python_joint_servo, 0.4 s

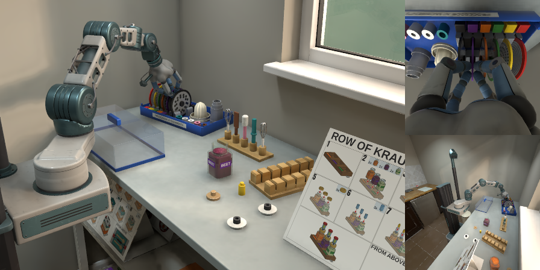R joints -53 17 46 66 16 39 -33, 697 427 116, 49 9 -87, 47 81 35, 12, tips 0 -16 157, 16 0 157, 0 16 157, -16 0 158. Torso joints 588. Base. Camera -302 -1128 701, 55 74 -39, 80 -60 -1
arm.servo_j([-0.925, 0.297, 0.806, 1.148, 0.284, 0.689, -0.577])
arm.gripper.move(0.012)
arm.move_thumb(0.000, -0.016, 0.157)
arm.move_index(0.016, 0.000, 0.157)
arm.move_middle(0.000, 0.016, 0.157)
arm.move_ring(-0.016, 0.000, 0.158)
torso.move(0.588)
base.move(0.000, 0.000, 0.000)

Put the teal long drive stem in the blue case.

arm.servo_j([-0.924, 0.296, 0.802, 1.144, 0.286, 0.696, -0.580])
arm.gripper.move(0.020)
arm.move_thumb(0.000, -0.019, 0.157)
arm.move_index(0.020, 0.000, 0.157)
arm.move_middle(0.000, 0.020, 0.157)
arm.move_ring(-0.021, 0.000, 0.158)
